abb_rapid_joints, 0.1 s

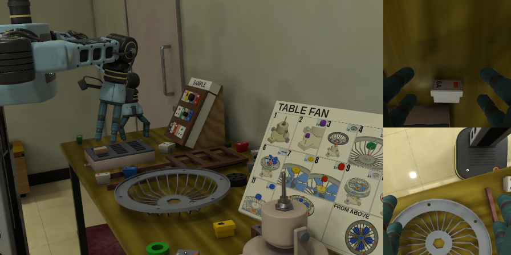R joints 78 86 -79 135 100 -100 -41, 285 -299 210, -26 0 -97, 0 100 0, 112, tips 19 -66 131, 19 66 131, -19 66 131, -19 -66 131. L joints 91 78 -124 118 79 -57 -128, 364 313 42, 1 -11 -99, 98 19 -1, 75, tips 19 46 131, 19 -46 131, -19 -46 131, -19 46 131. Torso joints 740. Base. Camera 342 -1472 481, 14 96 -23, 99 -16 -6
T_ROB_R: MoveAbsJ [78.0,86.2,-78.7,134.6,100.3,-99.7,-40.6], vmax, fine, tool0;
T_ROB_R: g_MoveTo 111.7;
T_ROB_R: Set_thumb [18.6,-65.9,131.1];
T_ROB_R: Set_index [18.6,65.7,131.2];
T_ROB_R: Set_middle [-18.6,65.7,131.2];
T_ROB_R: Set_ring [-18.6,-65.7,131.2];
T_ROB_L: MoveAbsJ [91.3,77.8,-123.8,117.5,78.5,-56.6,-127.5], vmax, fine, tool0;
T_ROB_L: g_MoveTo 75.3;
T_ROB_L: Set_thumb [18.9,45.6,130.8];
T_ROB_L: Set_index [18.6,-45.9,130.9];
T_ROB_L: Set_middle [-18.6,-46.1,131.1];
T_ROB_L: Set_ring [-18.6,46.2,131.3];
Set_torso [740.0];
Set_base [0.0,0.0,0.0];

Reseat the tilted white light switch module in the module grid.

T_ROB_L: MoveAbsJ [89.7,76.5,-124.4,116.1,77.4,-54.2,-127.0], vmax, fine, tool0;
T_ROB_L: g_MoveTo 50.8;
T_ROB_L: Set_thumb [18.9,32.6,130.8];
T_ROB_L: Set_index [18.6,-33.6,130.9];
T_ROB_L: Set_middle [-18.6,-34.8,131.1];
T_ROB_L: Set_ring [-18.6,35.8,131.3];
